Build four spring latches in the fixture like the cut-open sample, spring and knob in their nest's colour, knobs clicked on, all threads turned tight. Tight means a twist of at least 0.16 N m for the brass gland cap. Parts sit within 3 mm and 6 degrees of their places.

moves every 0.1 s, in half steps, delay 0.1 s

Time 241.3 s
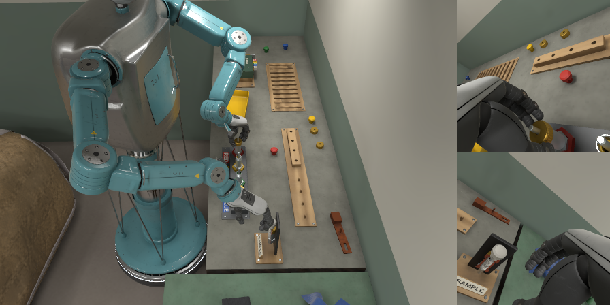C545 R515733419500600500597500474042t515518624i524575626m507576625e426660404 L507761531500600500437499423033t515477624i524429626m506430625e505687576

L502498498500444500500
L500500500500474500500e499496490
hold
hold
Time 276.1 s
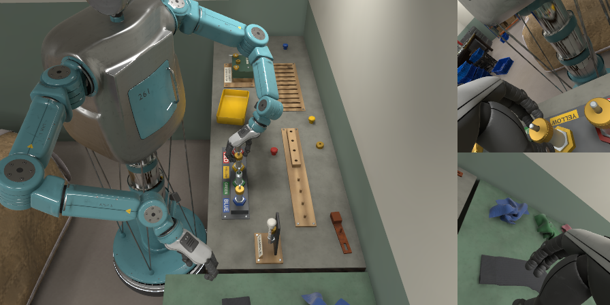C545 R479733384500600500586500450042t515518624i524575626m507576625e389660394 L508760511501600501588499548033t515477624i524430625m506430626e521686584

L498500500500402500500
L496500500498408500500e474510558
L496500500498412500500e454542556
L498500500498410502500e437566547
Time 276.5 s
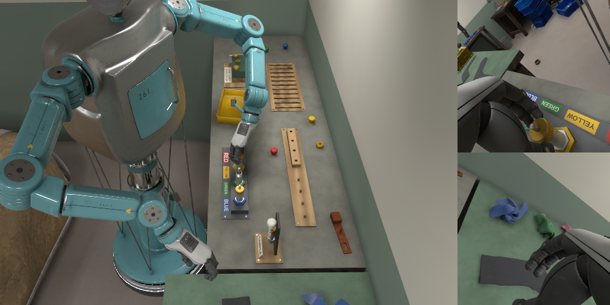C545 R479733384500600500586500450042t515518624i524575626m507576625e389660394 L508760511501600501535499594033t515477624i524430625m506430626e517686599

L500500500500404500500
L502500500500398498500
L504500498500392498500
L502500500500386498500
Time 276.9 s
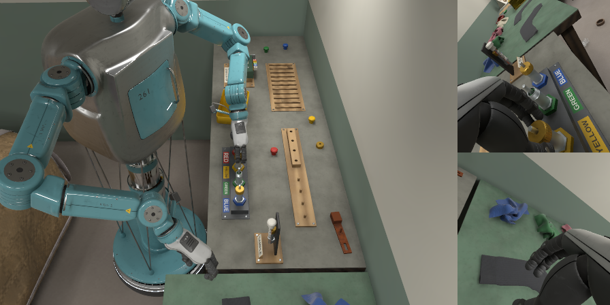C545 R479733385500600500586500450042t515518624i524575626m507576625e389660394 L507760511500600501470499595033t515477624i524430625m506430626e504700606

L500500500500384498500
L500500500500384498500
L500502500502384500500e428572403
L498502500502394500500
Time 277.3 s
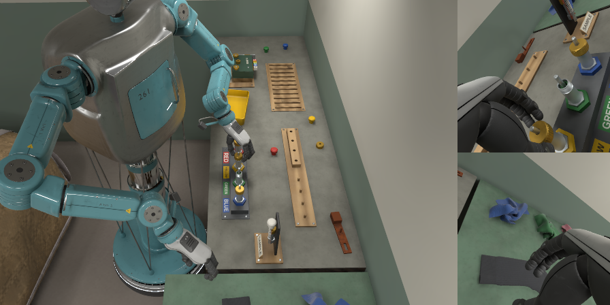C545 R479733384500600500586500450042t515518624i524575626m507576625e389660394 L508760511500600499410500544033t515477624i524430625m506430626e489717596

L496502500502414500500
L496502500504440500500
L498500498504470500500
hold
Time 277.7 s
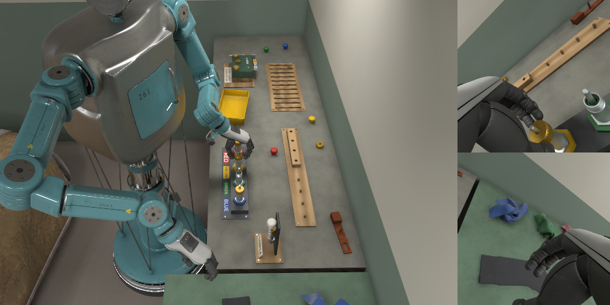C545 R479733384500600500586500450042t515518624i524575626m507576625e389660394 L508760511500600499402500483033t515477624i524430625m506430626e478725579

L500500500500500500500
L498502500
hold
hold
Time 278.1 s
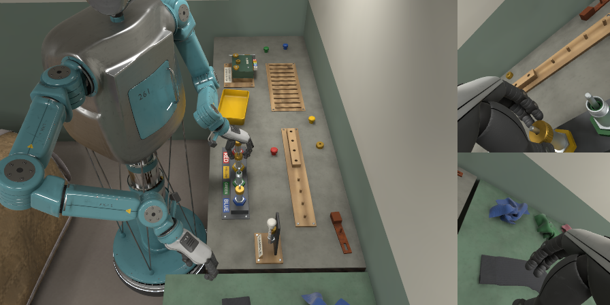C545 R479733384500600500586500450042t515518624i524575626m507576625e389660394 L508760511500600500402500479033t515477624i524430625m506430626e477726578

hold
L500500500500502500500t500495500i500504500m500506500
L500498500500504500500
L500500500500506500500t500495500i500504500m500506500
L500500500500510500500t500501500i500505500m500501500
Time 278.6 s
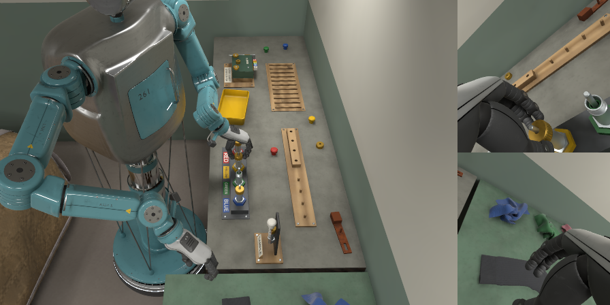C545 R479733384500600500586500450042t515518624i524575626m507576625e389660394 L507760511500600500402500481026t516475625i524433625m506434626e477726578

L500500500500528500500e520490528
L500502500500554500500t500496499i500501500m500503499
L500502500500582500500t500488498i499502499m500506498
L500502500500602500500t501484496i499504498m500507497e564446593
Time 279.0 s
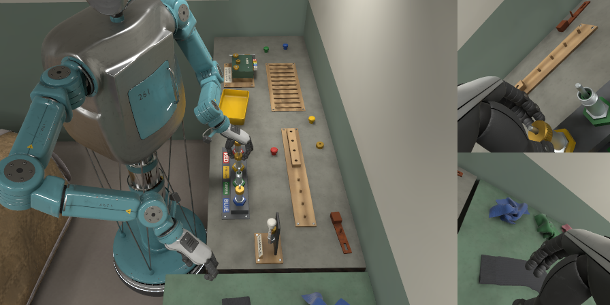C545 R479733384500600500586500450042t515518624i524575626m507576625e389660394 L508760511500600500400500508025t516475625i524435626m506435626e481724584

L500502500500612502500
L500502500500616502500t500486496i499506498m500507497
L500500500500616502500t499485496i499507498m500508497
L500500500498614502500
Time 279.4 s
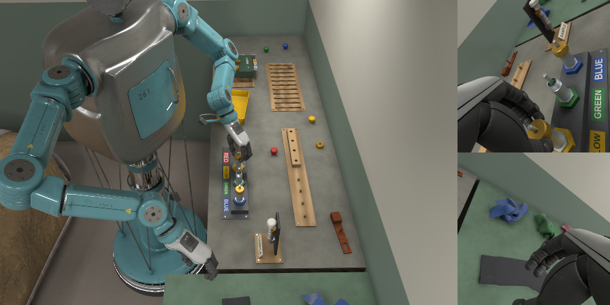C545 R479733385500600500586500450042t515518624i524575626m507576625e389660394 L507761511500600501436499577022t517472624i524435625m506436625e495711601

L500500500498606502500
L502500500498598502500
L500500498500592502500e568430469
L500500500500590500500e566430451
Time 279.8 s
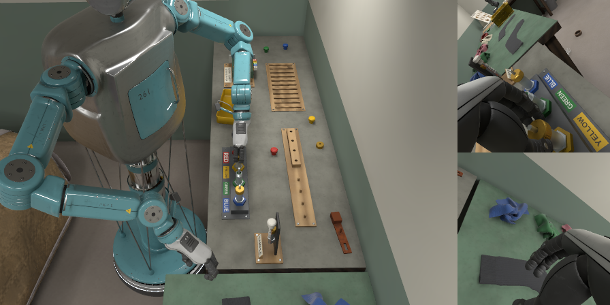C545 R479733384500600500586500450042t515518624i524575626m507576625e389660394 L507761511500600501505499600022t516472624i524435625m506436625e508695605

L502500500500588500500
L502500500500594502500
L500500498500602502500e522500426
L498500498500608502500
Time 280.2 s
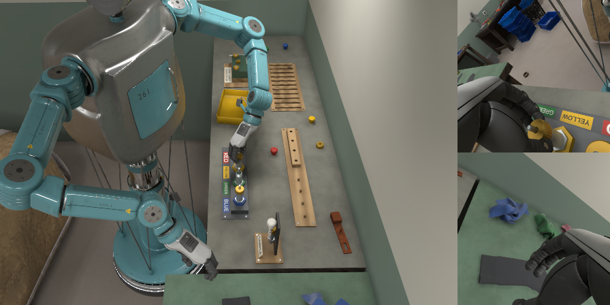C545 R479733384500600500586500450042t515518624i524575626m507576625e389660394 L508761511501600500565499576022t516472624i524435625m506436625e518686594

L498500498500614502500
L498500498500616500500
L498500500502616500500e504498391
L498500500502616500500
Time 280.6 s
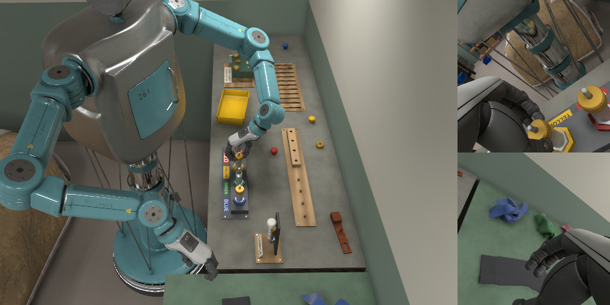C545 R479733384500600500586500450042t515518624i524575626m507576625e390660394 L508761511500600499600500507022t516472624i524435625m506436625e521687576

L498500500502618500500
L496500500502618500500e489488413
L496500500502618498500
L498500500502616498500
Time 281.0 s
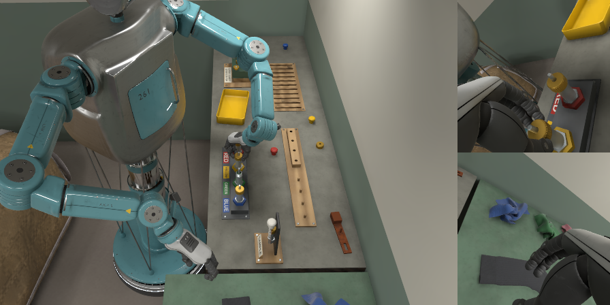C545 R479733384500600500586500450042t515518624i524575626m507576625e389660394 L508761511500600500573500431022t516472624i524435625m506436625e520685556

L498500498500616500500e490484451
L498500498500600500500
L500500500500580500500
L500500500500550500500
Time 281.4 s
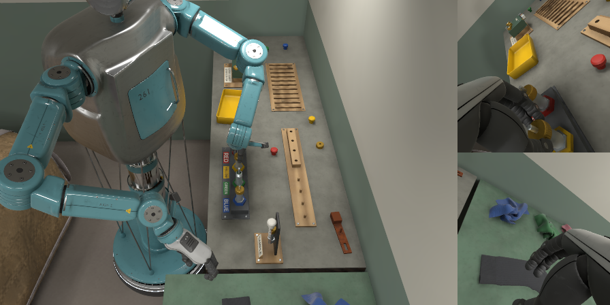C545 R479733384500600500586500450042t515518624i524575626m507576625e389660394 L507761511500600500505500400022t516472624i524435625m506436625e518681546

L500500500500522500500
hold
hold
L500500500500496500500t499490497i499504499m500505498
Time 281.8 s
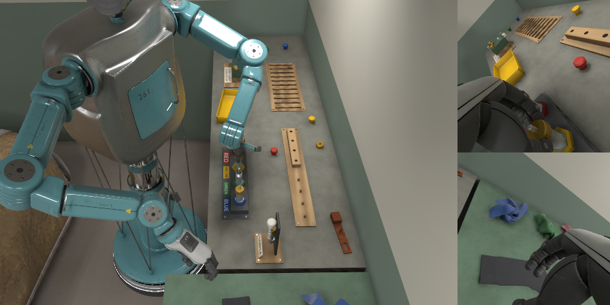C545 R479733384500600500586500450042t515518624i524575626m507576625e389660394 L507761511500600500489500401022t516472624i524435625m506436625e518680545

L500500500500494500500t500498500i500501500m500501500
L500500500500488500500t500501500i500499500m500499500
L498500500500480500500t500501500i500499500m500499500
L500500498500464500500t500502500i500498500m500498500
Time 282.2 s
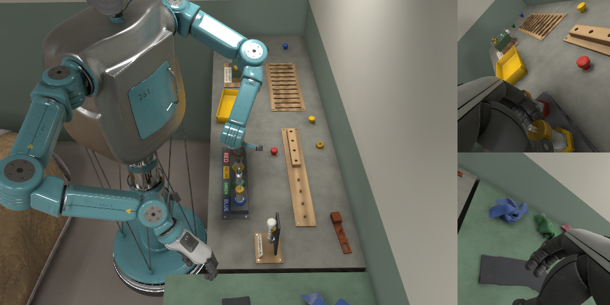C545 R479733384500600500586500450042t515518624i524575626m507576625e389660394 L507761511500600500495500400025t516474625i524434625m506434626e518681546

L500500498500444500500t500502500i500497500m500498500
L500500500500418500500t500503500i500497500m500497500e504510520
L500500500500398500500
L500500500500390500500i500500499
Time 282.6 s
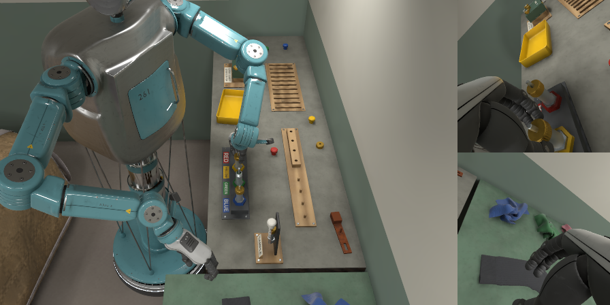C545 R479733384500600500586500450042t515518624i524575626m507576625e389660394 L507761511500600500541500409030t516476624i524431625m506431626e519683548

L500500500500388500500i500501500m500499500
L502498500500386500500i500500501e512510575
L502498500500386500500i500499501
L500498500500388500500
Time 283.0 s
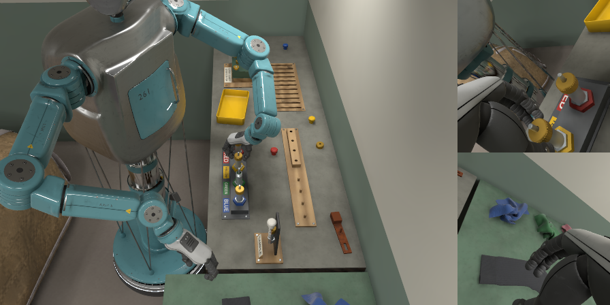C545 R479733384500600500586500450042t515518624i524575626m507576625e389660394 L508761511501600500597500477032t516477624i524430626m506430626e521686565

L500500502498388500500e502504602
L500500502498386500500
L500500500498388500500
L500500500500394500500e487490589
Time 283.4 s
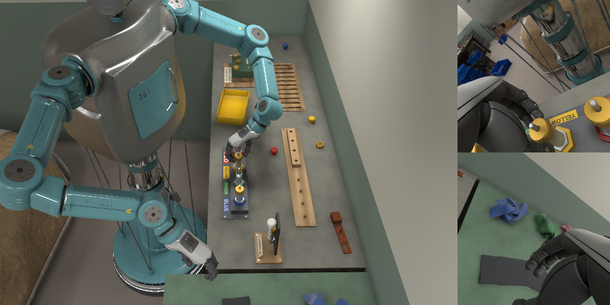C545 R479733384500600500586500450042t515518624i524575626m507576625e389660394 L508761511501600501589499546032t516477624i524430626m506430626e521687581

L500500502500398500500
L498500500498404500500e475502568
L494500500498408502500e457534564
L494500498498408502500e438564555
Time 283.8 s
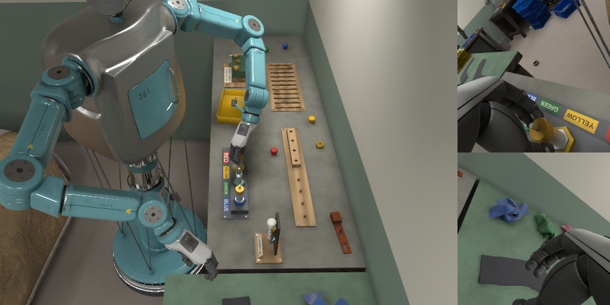C545 R479733384500600500586500450042t515518624i524575626m507576625e389660394 L508761511501600501537499593032t516477624i524430626m506430626e518686597

L498502500500402500500e423580544
L502500500500396498500
L504500500500390498500
L504500500500386498500
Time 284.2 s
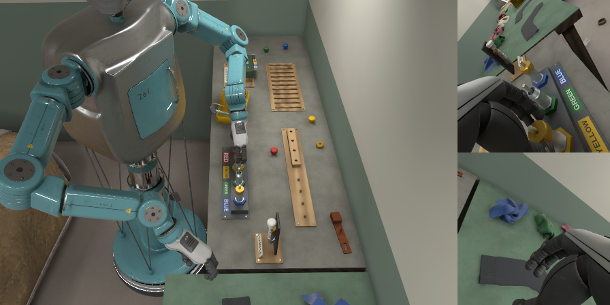C545 R479733384500600500586500450042t515518624i524575626m507576625e389660394 L507761511499600500468499595032t516477624i524430626m506430626e504700606

L502500500500384498500
L500500500500384498500
L498502500502384500500t500499500e423576408
L498502500502388500500
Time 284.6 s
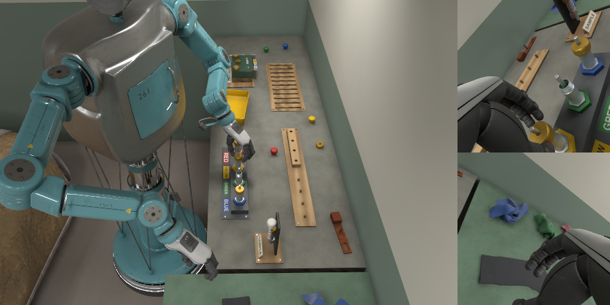C545 R479733385500600500586500450042t515518624i524575626m507576625e390660394 L508760511500600499405500532033t515478624i524430626m506430626e484720593

L496500500502406500500
L496500500504428500500
L496502500504458500500
L498502498
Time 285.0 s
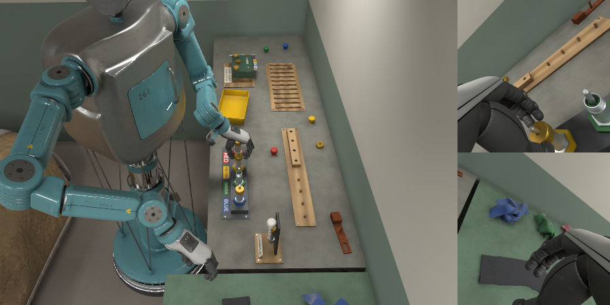C545 R479733384500600500586500450042t515518624i524575626m507576625e389660394 L508760511500600500402500482032t515477625i524430626m506430626e475726580

hold
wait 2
L498500500500502500500t500495500i500506500m500506500
L498500500500504500500
L498500500500506500500t500495500i500506500m500506500
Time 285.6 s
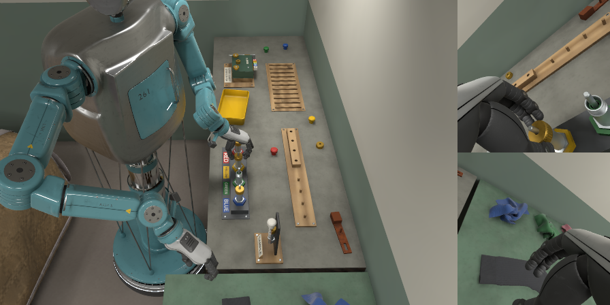C545 R479733384500600500586500450042t515518624i524575626m507576625e389660394 L508761511500600500402500479030t515476625i524431626m506431626e474727577

L500500500500510500500t500501500i500501500e513496511
L500500500500530500500t500487497i499507498m500506497e523490532
L500502500500554502500t502475492i498513496m500512495
L500502500500584502500t503465486i497517494m499515493
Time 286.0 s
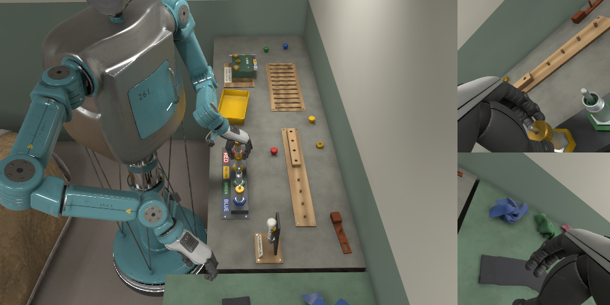C545 R479733384500600500586500450042t515518624i524575626m507576625e389660394 L507761511501600500401501490024t516474625i524435626m506436626e476726580

L500502500500604500500e568448597
L500502500498614500500i497518494m499516493
L500502500500616502500
L500502500500618502500
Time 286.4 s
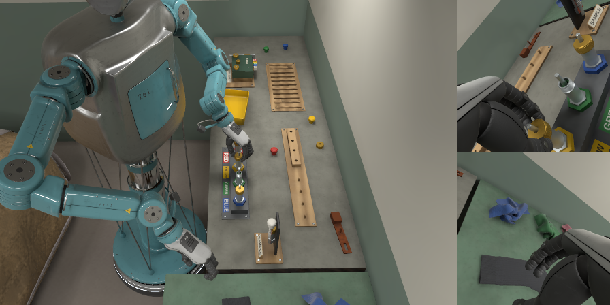C545 R479733385500600500586500450042t515518624i524575626m507576625e389660394 L507761511501600501416500555020t516471624i524435626m505436625e489716598

L500502500500618502500
L500502500498610502500
L502502500498602502500e573424484
L500502498500596502500e575424462
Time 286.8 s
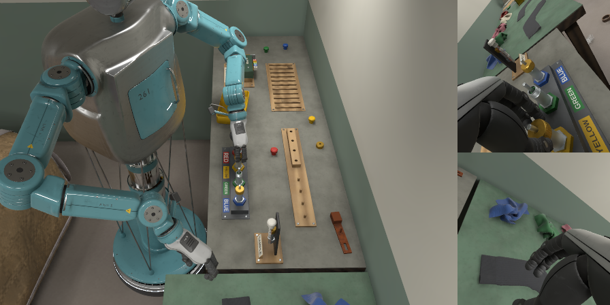C545 R479733384500600500586500450042t515518624i524575626m507576625e389660394 L507761511501600501484499599020t517471624i524436626m504437625e504699606

L502502500500590502500t501468487e566436449
L504502500502590500500
L502502498500598500500
L500502498500608502500
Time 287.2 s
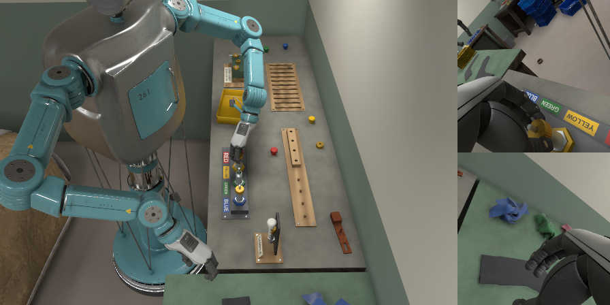C545 R479733384500600500586500450042t515518624i524575626m507576625e389660394 L508761511501600500547499588020t517471624i524436626m505437625e517687597

L500502498500614502500
L498502498502618500500e513502391
L498502498502620500500
L498502498502620500500t500468487i497518493m501515493
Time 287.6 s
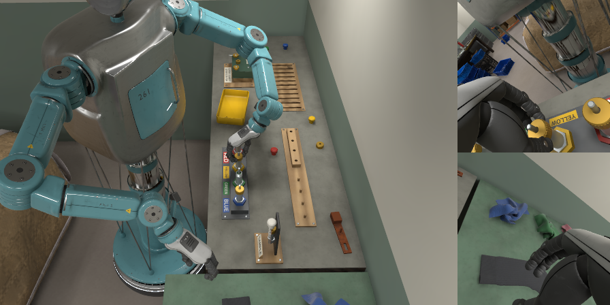C545 R479733385500600500586500450042t515518624i524575626m507576625e389660394 L508761511500600499596500529020t517471624i524436626m505437625e520688579

L498500498502620500500e496492396
L498502498502616498500
L498502498502602498500
L498500498502584498500
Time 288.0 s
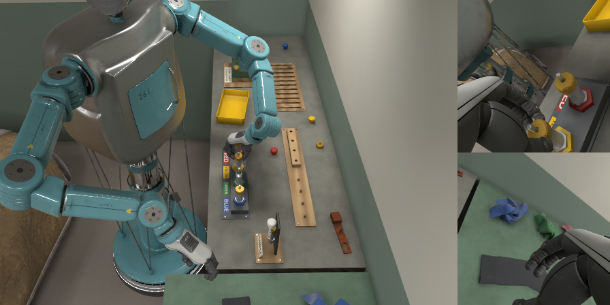C545 R479733384500600500586500450042t515518624i524575626m507576625e389660394 L507761511500600500586500448020t516471624i524436625m506437625e520687559

L500500500502574500500e493488456
L500502498500572500500
L498500498500572500500
L498500500500570498500
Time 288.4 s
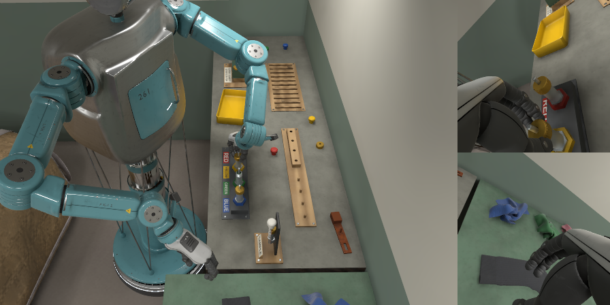C545 R479733384500600500586500450042t515518624i524575626m507576625e389660394 L507761511499600500545500411020t516471624i524436625m506436625e518684550

L498502500500568498500t499468487
L500502498500564500500
L500500498500542500500
L498500500500518500500
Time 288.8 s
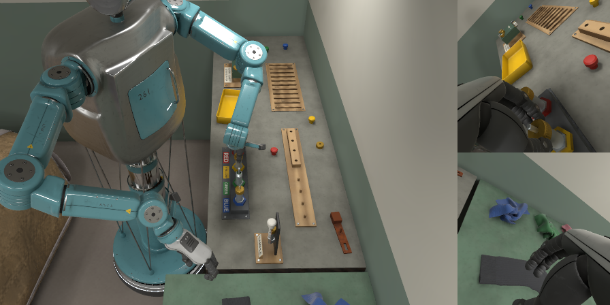C545 R479733384500600500586500450042t515518624i524575626m507576625e389660394 L507761511500600500498500400020t515471624i524436625m506436625e518682546

hold
hold
L500502500500498500500t500474490i498515495m500513495
L500502500500494500500t499490497i499506498m500505498
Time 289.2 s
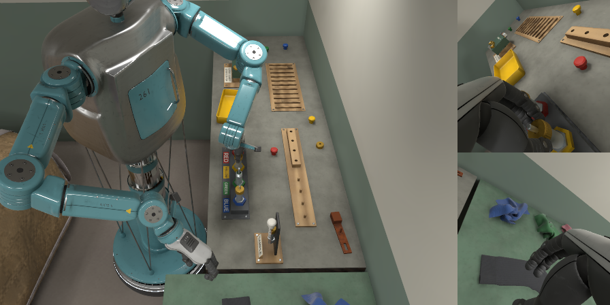C545 R479733384500600500586500450042t515518624i524575626m507576625e389660394 L507761511500600500490500401020t515471624i524436625m506436625e518682546

L500500498500488500500t500501500i500499500m500499500
L500500498500482500500t500501500m500499500
L500500500500466500500t500501500i500498500m500499500e500502502
L500500500500448500500t500502500i499498500m500498500
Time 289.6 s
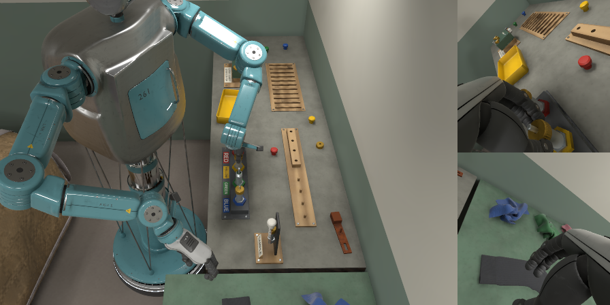C545 R479733385500600500586500450042t515518624i524575626m507576625e389660394 L507761511500600500498500400025t515473624i524434626m506434626e518683546

L500500500500426500500t500505500i499495500m500495500
L500500500500408500500t500504500
L502500500500398500500t500502500i500498500
L502500500500396500500e510510551
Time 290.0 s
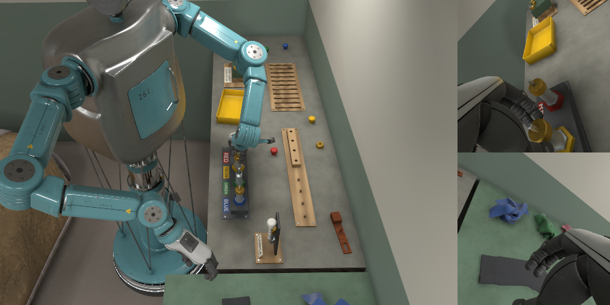C545 R479733384500600500586500450042t515518624i524575626m507576625e389660394 L507761511500600500546500411033t515477624i523430626m506430626e518685550

L500500500500396500500t500499500m501500500
L502498500500400500500
L500498500500416500500
L500498500500436500500
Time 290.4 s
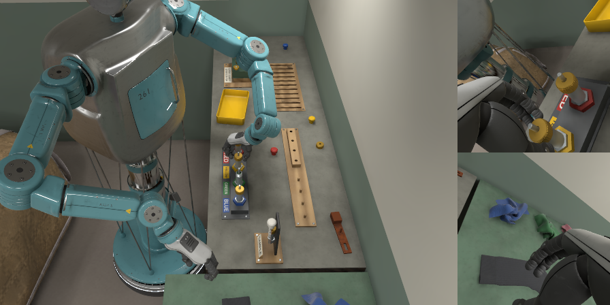C545 R479733384500600500586500450042t515518624i524575626m507576625e389660394 L507761511500600500594500465033t515477624i524429626m506429626e520687562

L500500500500464500500
hold
hold
hold
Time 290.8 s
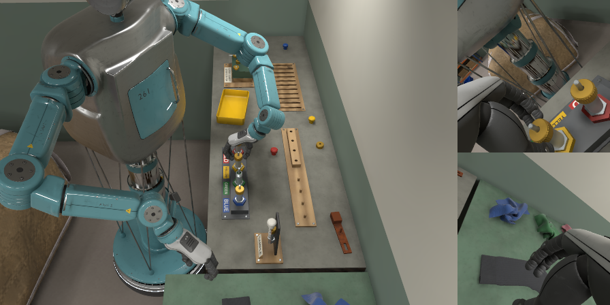C545 R479733384500600500586500450042t515518624i524575626m507576625e389660394 L508761511500600500600500495033t515477624i524429626m507429626e520689570

Lt500495500i500506500m500506500
L500500502500504500500
L500500500500506500500i500506500m500506500e504494496
L500500500500510500500t500501500i500501499m500506499e503492492
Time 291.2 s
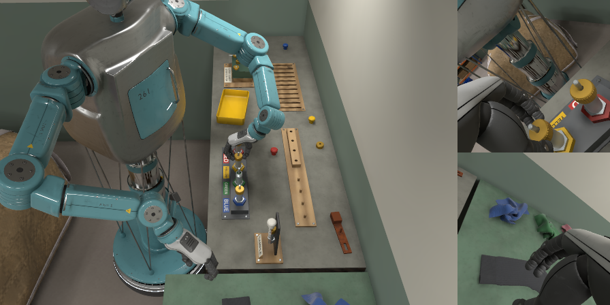C545 R479733384500600500586500450042t515518624i524575626m507576625e389660394 L507761511500600500600500493025t515474624i524433626m507434626e520689570

L500502500500528500500t500494498i500505498m500504498
L500502500500548500500t502480494i499510497m499508496
L500502500500562500500t502474492i498512497m499509496
L500502500500566500500t501475492i498512497m499510496
